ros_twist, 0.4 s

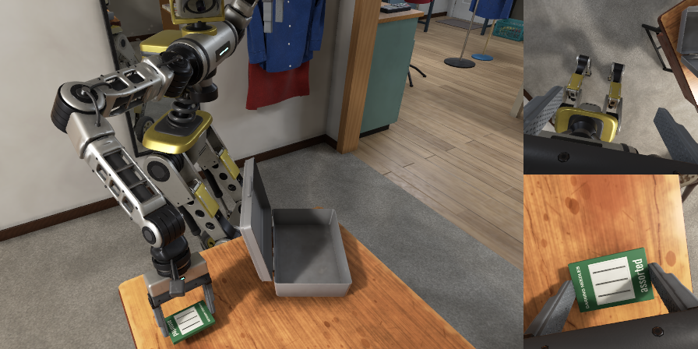R 266 -671 804, 19 -17 -97, -68 -73 0, 87. L 277 -41 1223, 0 0 -100, 0 -100 0, 110. Camera 530 -1071 1465, -22 79 -57, 96 27 0

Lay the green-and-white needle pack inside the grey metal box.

right_twist: {linear: {x: -0.001, y: 0.000, z: 0.104}, angular: {x: 0.00, y: 0.00, z: 0.00}}
right_gripper: {position: 0.082}
left_twist: {linear: {x: 0.000, y: 0.000, z: 0.103}, angular: {x: 0.00, y: 0.00, z: 0.00}}
left_gripper: {position: 0.110}
